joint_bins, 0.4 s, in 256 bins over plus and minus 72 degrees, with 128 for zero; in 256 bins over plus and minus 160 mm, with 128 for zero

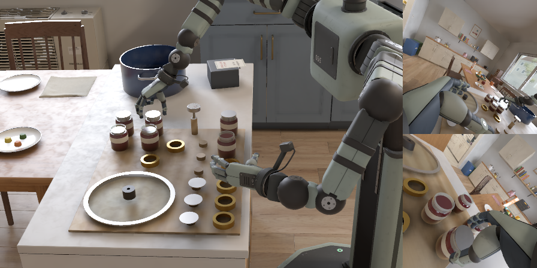R joints 118 45 18 95 9 13 -42, 569 -344 887, 5 4 -100, 100 -4 5, 65, tips 13 1 105, 20 78 105, 5 78 106, -8 34 55. L joints 115 56 2 86 -70 -33 11, 483 266 1052, -16 -98 -14, -99 17 -1, 81, tips 13 10 103, 18 -89 104, 3 -89 105, -11 -90 102. Torso joints 772. Base. Camera 847 1395 1792, -21 -84 -49, -96 27 -5

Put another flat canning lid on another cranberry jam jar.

135 126 129 136 134 131 133 205 128 128 128 128 128 128 128 128 128 128 128 128 128 128 128 128 128 128 128 255 128 128 128 128 128 128 128 128 128 128 128 128 128 128 128 128
